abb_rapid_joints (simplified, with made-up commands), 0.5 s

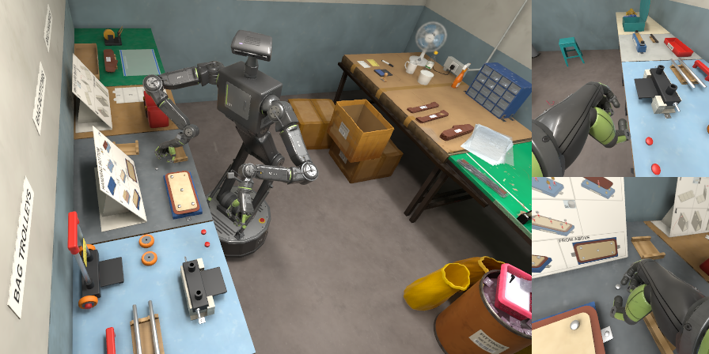R joints 81 31 -123 121 -148 97 2, 432 -171 69, 43 17 -89, 37 -93 0, 14, tips 17 27 106, 17 67 108, 6 44 74, -10 40 66, -21 39 60. L joints 23 57 -26 115 16 -86 119, 519 391 173, 56 -16 -82, -27 -96 1, 13, tips 18 -27 106, 17 -67 107, 6 -43 74, -10 -40 66, -21 -39 60. Torso joints 472. Base. Camera 1219 944 1332, -61 -38 -70, -64 76 15
T_ROB_R: MoveAbsJ [81.3,31.3,-122.9,120.8,-148.4,97.3,1.6], v10, fine, tool0;
T_ROB_R: g_MoveTo 13.5;
T_ROB_R: Set_thumb [17.5,26.8,106.1];
T_ROB_R: Set_index [17.3,67.0,107.7];
T_ROB_R: Set_middle [6.1,43.7,74.3];
T_ROB_R: Set_ring [-10.0,40.2,66.0];
T_ROB_R: Set_little [-21.4,38.7,59.6];
T_ROB_L: MoveAbsJ [23.0,56.9,-26.3,115.4,16.1,-86.1,119.4], v10, fine, tool0;
T_ROB_L: g_MoveTo 13.5;
T_ROB_L: Set_thumb [17.6,-26.9,106.0];
T_ROB_L: Set_index [17.4,-67.4,107.4];
T_ROB_L: Set_middle [6.4,-43.4,74.4];
T_ROB_L: Set_ring [-9.9,-40.4,66.1];
T_ROB_L: Set_little [-21.4,-38.7,59.7];
Set_torso [471.5];
Set_base [0.0,0.0,0.0];

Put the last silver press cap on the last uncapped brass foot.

T_ROB_R: MoveAbsJ [78.0,34.7,-124.5,117.0,-150.3,94.8,4.1], v100, fine, tool0;
T_ROB_R: Set_thumb [17.5,26.7,106.8];
T_ROB_R: Set_index [17.3,66.8,107.6];
T_ROB_R: Set_middle [6.0,43.8,74.5];
T_ROB_R: Set_ring [-10.0,40.2,66.1];
T_ROB_R: Set_little [-20.7,38.8,59.1];
T_ROB_L: MoveAbsJ [23.0,56.9,-26.3,115.3,16.1,-86.1,119.3], v10, fine, tool0;
T_ROB_L: g_MoveTo 13.6;
T_ROB_L: Set_thumb [17.5,-26.9,106.0];
T_ROB_L: Set_index [17.5,-67.2,107.3];
T_ROB_L: Set_middle [6.4,-43.4,74.6];
T_ROB_L: Set_ring [-9.9,-40.5,66.2];
T_ROB_L: Set_little [-21.2,-38.6,59.7];
Set_base [0.1,0.1,0.0];
